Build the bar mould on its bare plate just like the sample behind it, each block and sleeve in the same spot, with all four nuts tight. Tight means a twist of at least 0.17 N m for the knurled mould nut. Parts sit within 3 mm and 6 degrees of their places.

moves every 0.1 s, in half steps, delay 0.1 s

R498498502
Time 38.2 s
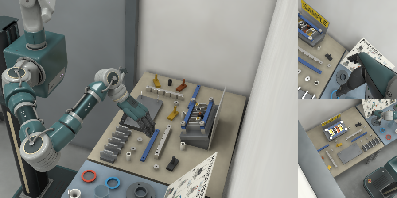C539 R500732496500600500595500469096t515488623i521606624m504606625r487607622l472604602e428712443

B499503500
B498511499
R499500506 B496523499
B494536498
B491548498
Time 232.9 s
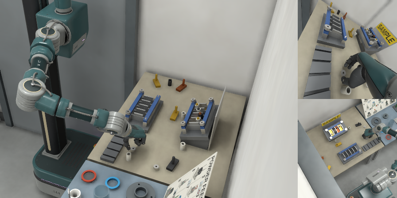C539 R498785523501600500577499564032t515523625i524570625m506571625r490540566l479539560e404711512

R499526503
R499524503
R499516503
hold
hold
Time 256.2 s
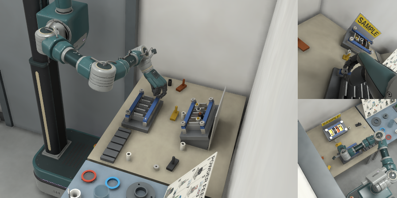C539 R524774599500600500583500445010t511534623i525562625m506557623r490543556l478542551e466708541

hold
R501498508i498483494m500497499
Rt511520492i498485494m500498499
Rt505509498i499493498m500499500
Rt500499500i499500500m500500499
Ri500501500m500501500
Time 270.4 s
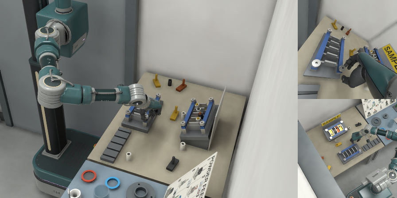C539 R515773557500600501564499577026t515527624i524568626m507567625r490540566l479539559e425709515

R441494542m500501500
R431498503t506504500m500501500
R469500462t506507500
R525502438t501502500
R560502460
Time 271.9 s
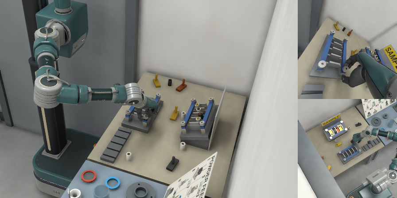C539 R514772555501600501564499577026t515527624i524568626m506568625r490540566l479539559e423709515

R474498564m500499500
R441496542
R433498503m500501500
R469498462t506506499
R523500439t501501500
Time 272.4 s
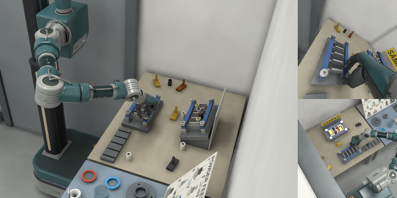C539 R505772561501600500564499577026t514526625i524567626m506567625r490540566l479539559e417708513

R560502460
R564502501m498490498e560498515
R529500541
R476496564m500499500
R441498542
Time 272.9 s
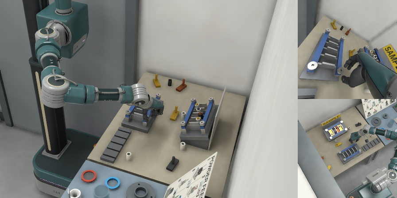C539 R515773559500600501564499577027t513525625i524567626m506567625r490540566l479539559e424708515

R432498501
R469498462t505506499
R525500440
R560502460t500501500e544502510
R564502501m498490497
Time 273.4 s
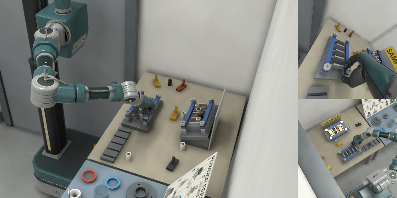C539 R509772556501600501564499577030t516527624i525572626m507573627r490540566l479539559e421708514

R527500541m499497499
R476498564
R442496540
R432498501t507504500
R468500465t506506499m501501500
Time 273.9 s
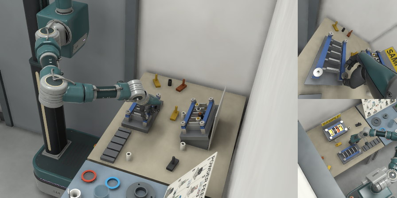C539 R508772563501600501564499577028t513524625i524567626m506567625r490540566l479539559e419708514

R523502441t502501500e504502501
R560502460t500500499e544500510
R566500500t499499500m498490498
R529500541
R476498564m500499500
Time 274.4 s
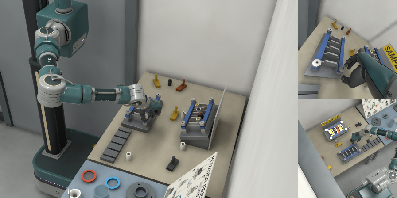C539 R515773557500600501564499577026t515526624i524568626m506567625r490540566l479539559e425708515

R451496553
R461498535t506504500
R489498517t507509499
Rt502503500
Rt500501500
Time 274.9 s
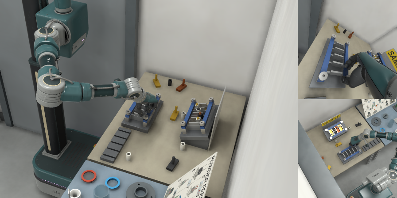C539 R509772565501600500564499577025t516527624i524567626m507567625r490540566l479539559e422707514

R495500498t499499500
R478498480
R466498459
R498500441e482502496
R543500447e530500506
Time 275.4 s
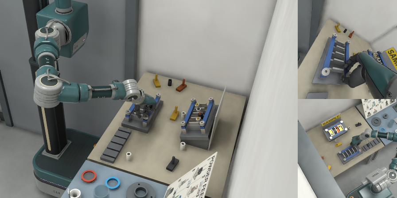C539 R505772560501600501564499577027t515526624i524567626m507571626r490540566l479539559e417708513

R567500480
R552500522m498491498
R501498557i499496499m499498500
R455496558
R433496522m500501500
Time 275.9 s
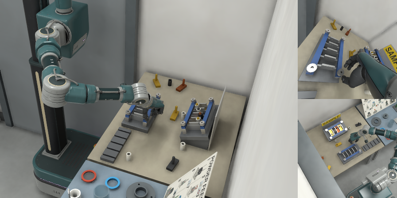C539 R512773561501600500564499577031t508520624i523567625m506566625r490540566l479539559e423707515

R445498483t508507500i500501500
R498500446t503503500
R546502443t501501500e530502506
R567502478
R552500522t499500500i499495499m500492498
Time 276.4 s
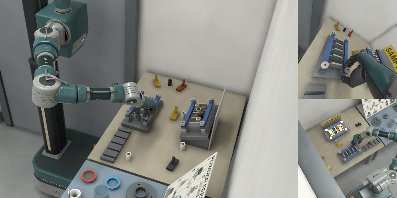C539 R511773555501600501564499577030t516527624i525573626m506570626r490540566l479539559e422707515

R499500558m500498500
R455496558i500499500m501500500
R433498520m500501500
R443498484t509506500m500501500
R496500448e482502496
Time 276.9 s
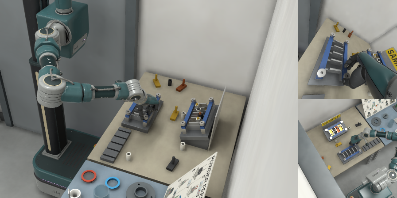C539 R507773562501600500564499577027t514525625i524567625m507567625r490540566l479539559e417707513

R546500445t501501500e530500506
R569502478
R552502520m499492498
R499498558m500498500
R455496558
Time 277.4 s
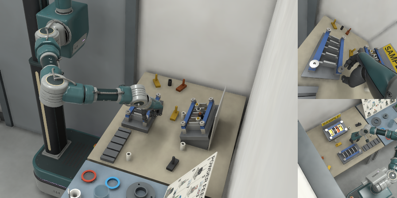C539 R515773558500600501564499577025t515527624i524568625m506567625r490540566l479539559e425707515

R433496522m500501500
R445498482t509507500m500501500
R498498446t503503500e482502496
R546502443t500501500e530500506
R567502478m499492498
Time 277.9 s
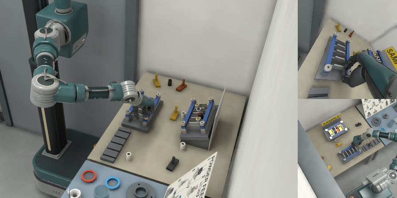C539 R509772556501600501564499577030t516527625i525571626m507573627r490540566l479539559e420707514

R550502522m499492498
R501498557m500498500
R455496558m500501500
R433496520m500501500
R443498484t509506499m500501500
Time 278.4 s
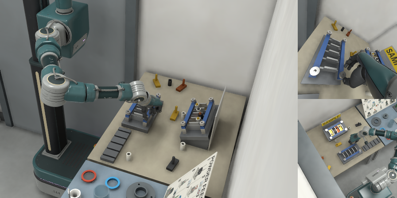C539 R510773562501600501564499577031t510521625i524567625m506567625r490540566l479539559e420706514

R496500448t503503499
R546502445e530502506
R567502478m499493498
R552502520m499492498
R501500557i499496499m500498499
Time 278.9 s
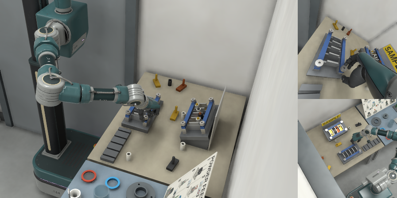C539 R514773556500600501564499577026t516527624i524569626m506568625r490540566l479539559e425707515

R457496558i500499500m500500501
R433496522t502501500
R441498485t510505500
R494498449e479500495
R546502443t501501500e525502506
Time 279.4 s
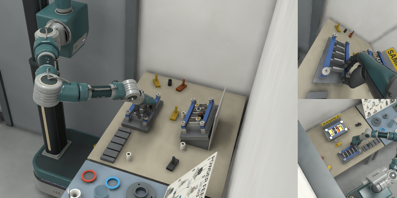C539 R505772560501600501564499577027t515526624i524567625m507570627r490540566l479539559e417706513

R568502476m499493498e553504513
R553502519t499500500m499492497e551500514
R501500557m500498499
R459496559m500501500
R458498519
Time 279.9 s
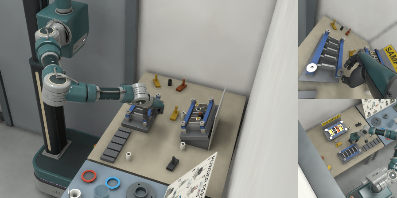C539 R514773561501600500564499577028t509524624i524567626m506566625r490540566l479539559e424706515

R479502484t511505501m500501500
R503502471t506505500
R504504486t501502500
hold
Rt499500500
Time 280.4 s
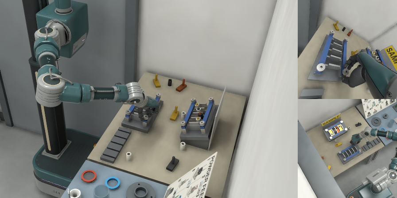C539 R510773559501600501564499577025t516527624i524567626m507567625r490540566l479539559e421707514

hold
hold
R499498503500492500500t500502500i500497500m500498500
R499498503500486500500t500505500i500494500m500495500
R499498504500488500500
Rt500504500i500494500m500495500
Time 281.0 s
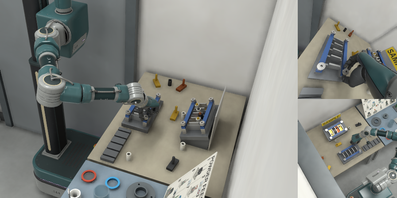C539 R510773559501600501560499580019t516530624i524563626m507564625r490540566l479539559e422707515

R499500503i500494500m500495500
Rt500504499i499497499m500499499
Rt501513496i499494497m499495497r500501498l500500498
Rt502522492i498490496m499491496r500500497
Rt502524491i498488496m499490496l501500497
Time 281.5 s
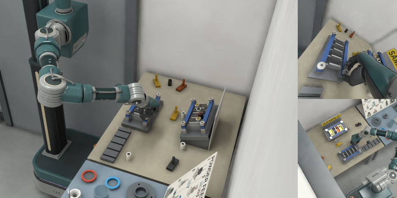C539 R510773559501600501559499581013t516532624i524561625m506562625r490540565l479539558e422707515

R499498503500516500500m500489496r500500497
R500498500500546500500i497487496r500500497l501501498e481482494
R499498498500568500500r500500497l500500498
R499498498499574498500m499489495r500500497l500500498
R499500498499570498500
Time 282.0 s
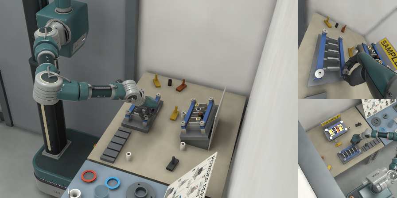C539 R510773559500600501585499553013t512533624i524560626m507562625r490540560l479540555e418703514

R501500497500548500500t506522491i498488495r500501497l500501498
hold
Rt509522492l500501498
Rm500488495r500501498l500501498
hold
R499498498497514499500
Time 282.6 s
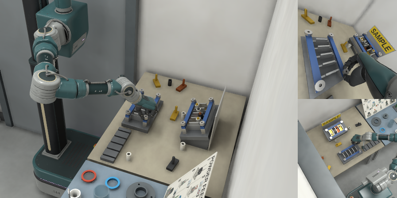C539 R510773559500600502594499535012t512533623i525559625m506562625r490541557l478541551e417703513

R499500496498538501500t508522492r499502499
R499500496498560501500
R499500496498572501500
R499498496497562499500t509522492i496487495
R499498496497536499500
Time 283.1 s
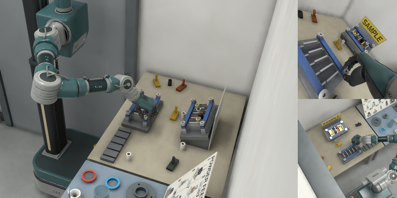C539 R510773559500600501600500496012t514534624i525559625m506562625r490543556l478541551e419705514

hold
hold
R497500492498528501500
R497500492499554503500
R497500497499568503500e544504510
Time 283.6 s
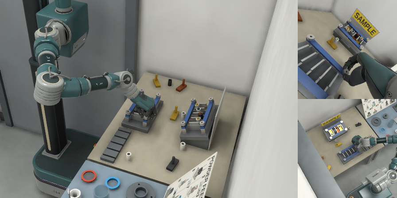C539 R510773559501600501597499477012t515533624i525560625m506562625r490543556l478541551e422706514

R497500499498564501500
R495500498498542501500t509522492i496485494
R496498499498518501500
Ri496483494m500494497
R499500503498502501500
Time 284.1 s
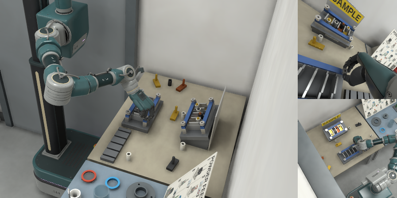C539 R509774558500600501583500445010t515534624i525563626m506556623r490543556l478541551e429707516

Ri496481493m500497498
hold
R499500504500512500500
R503500508500536500500
R503500509500554500500
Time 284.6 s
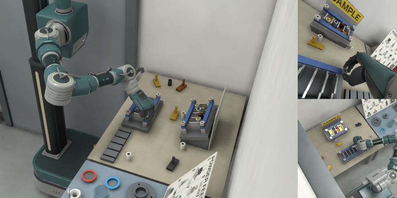C539 R509774558501600500580500440011t514534624i524563626m506557623r490543556l478541551e432707517

R503500508500560500500t510522491m500497499e558504526
R503498508500548500500
R502498506500526500500
R502498506500510500500
R501498504500502500500
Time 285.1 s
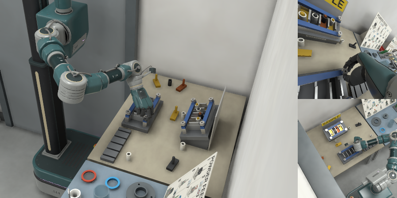C539 R509774559500600500554500416011t513534624i524562626m506559624r490543556l478541551e440708521

Rt513523491i497483493m499494498
Rt510517494i498487495m499495498
Rt503506499i499495499m500499500
Rt500499500i500501500m501501500
Rt500499500i500501500m501502500
Rt501498500i500502500m500502500
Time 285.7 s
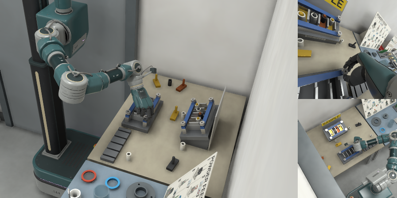C539 R510774559500600500553500415015t511532624i524563626m506560624r490543556l478541551e441708521

Rt501498500i500502500m500503500
Rt502495500i499506500m500506500r500499501l500499501
Rt503494500m500508500r500499502l501498503
R499500503i500504499m500507501r500498506l501498505
Rm500503501r500499504
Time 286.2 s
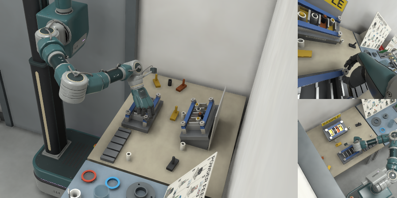C539 R510774559500600500553500415028t514525624i523569626m506569624r490541559l479539554e441708522

Ri501500500m500500501r500498504
Rr500498503l500500502
Rr500499503
Rl500500502
Rr500500502
Rr500500502l500500502
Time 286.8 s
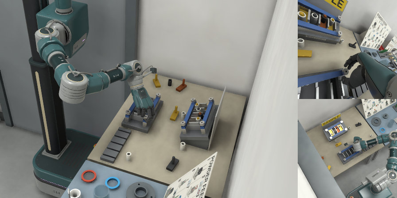C539 R510774559500600500553500415029t515524624i524569626m506569625r490539565l478539558e441708522

R499488503r500501501
R499472503r500501501
R499458503
R499452503l501500500
R499462503
R499480503
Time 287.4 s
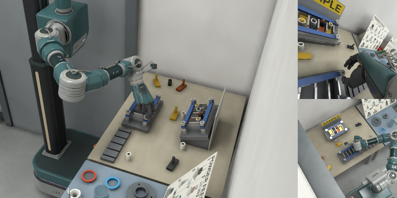C539 R510766559500600500553500415029t515524624i524569626m506569625r490540566l479539559e440705521

hold
hold
hold
Rt500496501i499505501m500496498
Rt500485502i497517502m499483486
Rt500473501i496529500m499476469
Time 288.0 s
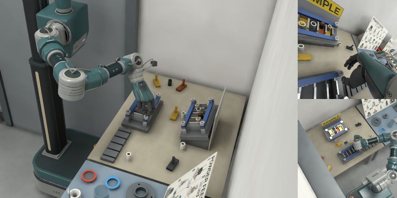C539 R510765559500600500553500415034t514520625i523575627m506563621r490540566l479539559e440704521

Rt501469498i494529497m500479460
Rt501477497i494520496m501493468
Ri495509497m501499480
hold
Rm500500496
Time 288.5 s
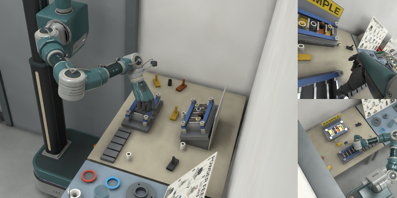C539 R510765559500600500553500415071t515488623i515605624m506544576r490540566l479539559e440705521

Rm500500498
hold
R499498503t500502501i500498501
R505488507500492500500t500511502i500488502
R513470512500478500500t500516502i500482502
R527464522500450500500t500512501e485476495
R544472535498420501500t500508500i500490500e480480490
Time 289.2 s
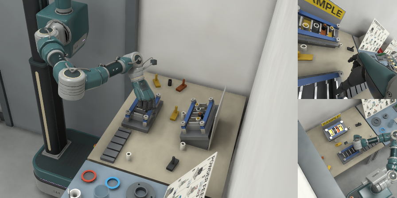C539 R513761561500600501566501425051t515500625i515589626m506544574r490540566l479539559e439702521

R556484544498400501500i500490500e482492492
R562492548500392500500i500490500e490500495
R561498546500394500500t500501498i500489500e500502500
R558500543501400497500t500507499i500488500e508500504
R553498541501406497500t500510500i500488500e524496513
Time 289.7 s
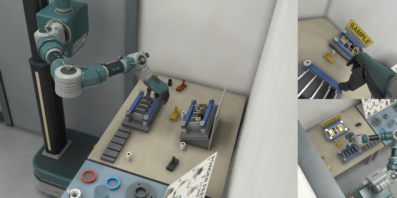C539 R526759570499600499600501494039t515505625i515576626m506544574r490540566l479539559e438700520

R549498538501410497500t500511500i500493500e534500518
R548498538501414497500t500511500i500496500
R549504538502416499500t500511500
R548512540502414499500t500511500
R548520540502414499500t500502499i501495498e577592562
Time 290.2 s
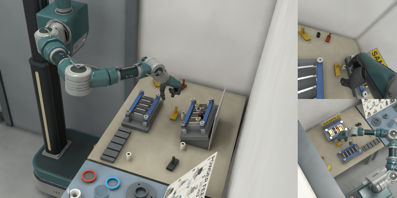C539 R539759579500600500577500564018t515522625i515566626m506544574r490540566l479539559e451705528

R540540535502426499500t500509498i501488497m500500498r500500498l500500498e571598568
R528564526500442500500t499503500i499500500m500500501r500500501l500500501e560576566
R516566515499464498500t500507499i500497499m500500499r500500499l500500499e538542546
R505556509499484498500t501513497i501492497m500500497r500501498l500500498
R499534503t500499501i500504501m500500501r500500501l500500501
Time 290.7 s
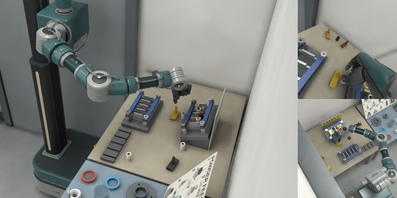C539 R547772586501600502536498593003t516533623i516558623m506544573r490540565l479539558e463721540

Ri499508502m500500502r500500501l500500501
Rt499492502m500500502
hold
hold
hold
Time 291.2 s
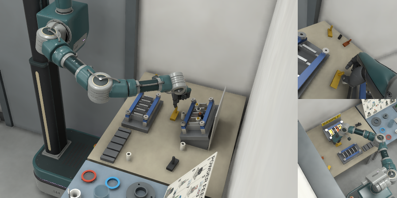C539 R547774585501600501536499593011t515528624i515565625m506544574r490540566l478539559e463722540

R499500503
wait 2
R498508501500498500500
R498520501
R499528503
R499528503
R499518503
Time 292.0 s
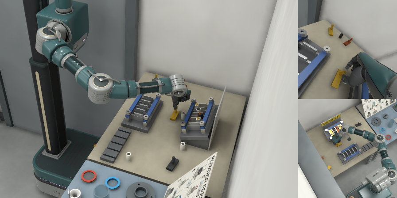C539 R547778585501600501535498593011t515528624i515565625m506544574r490540566l478539559e463725541

hold
R499498503500500500500
R499498503
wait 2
Rt500505500i500495500
hold
